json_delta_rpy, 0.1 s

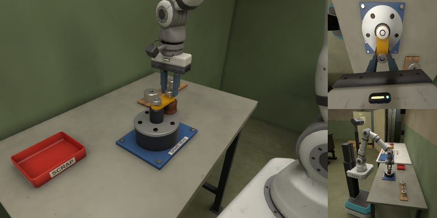R 486 0 157, 1 -1 -100, 95 30 1, 29. Base. Camera 73 395 432, 64 -57 -52, -66 -75 2

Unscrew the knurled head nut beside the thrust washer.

{"arm": {"rotation": {"roll": -0.2, "pitch": -0.1, "yaw": 12.6}, "grip": 0.23}}
